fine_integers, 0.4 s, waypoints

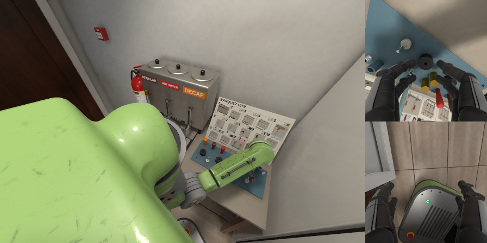R 224 -234 436, -3 -15 -99, -89 -45 9, 126, tips 18 -74 147, 18 74 147, -18 74 147, -18 -74 147. L 491 173 823, 9 13 -99, -85 52 -1, 42, tips 19 29 146, 18 -29 146, -18 -29 146, -18 29 146. Base. Head 58 46. Camera 74 69 1509, 37 59 -72, 85 -53 0
22424,-23441,43561,25588,-15638,792,12610,1844,-7390,14665,1842,7378,14668,-1842,7377,14669,-1842,-7373,14670,49082,17275,82273,-14687,26116,1118,4158,1856,2861,14630,1842,-2896,14642,-1842,-2912,14640,-1842,2874,14633,0,0,0,10172,7969

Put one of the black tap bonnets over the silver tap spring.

22400,-23418,43586,25587,-15637,797,12610,1844,-7381,14669,1842,7362,14675,-1842,7362,14674,-1842,-7362,14674,49185,17218,80939,-14725,26194,1067,3585,1856,2561,14530,1842,-2396,14542,-1842,-2412,14540,-1842,2374,14533,-8,16,-1,10168,7969
